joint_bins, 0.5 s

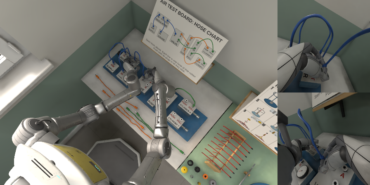R joints 46 6 -35 59 76 -44 16, 699 140 821, -34 75 -56, 92 40 -3, 0, tips 18 40 122, 19 63 124, 7 49 67, -11 47 60. L joints 27 2 -17 64 -54 -70 156, 766 262 830, 86 9 -51, 13 -99 4, 0, tips 18 -41 122, 20 -62 123, 7 -49 68, -11 -47 61. Torso joints 756. Base. Camera 329 -218 2036, 20 24 -95, 61 -79 -7

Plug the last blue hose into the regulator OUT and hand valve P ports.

129 125 132 117 138 128 114 0 128 128 128 128 128 128 128 128 128 128 128 128 126 131 122 123 126 135 149 1 128 128 128 128 128 128 128 128 128 128 128 128 128 128 128 128
